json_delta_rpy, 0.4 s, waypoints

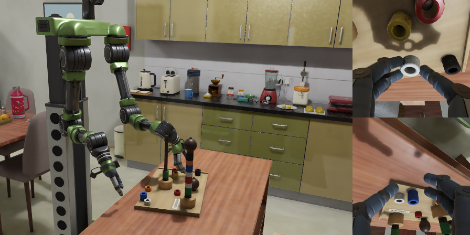R 370 -381 875, 34 20 -92, -53 85 0, 38, tips 0 -28 145, 12 27 147, -12 27 146. L 590 -59 875, 37 -13 -92, 33 94 0, 23, tips 0 20 145, 12 -20 147, -12 -20 146. Camera 922 -1560 1547, -24 94 -25, 97 26 3

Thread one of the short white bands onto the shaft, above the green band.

{"right": {"position": {"x": -0.8, "y": -0.7, "z": 0.0}, "grip": 0.30, "thumb": {"thumb_x": 0.0, "thumb_y": 0.3, "thumb_z": 0.5}, "index": {"index_x": 0.0, "index_y": -0.5, "index_z": -0.5}, "middle": {"middle_x": 0.0, "middle_y": -0.2, "middle_z": 0.5}}, "left": {"position": {"x": -23.8, "y": -27.1, "z": 110.0}, "rotation": {"roll": 0.0, "pitch": 0.0, "yaw": -17.9}, "grip": 0.07, "thumb": {"thumb_x": 0.0, "thumb_y": -7.4, "thumb_z": -2.0}, "index": {"index_x": 0.0, "index_y": 6.9, "index_z": -1.9}, "middle": {"middle_x": 0.0, "middle_y": 6.0, "middle_z": -1.8}}}
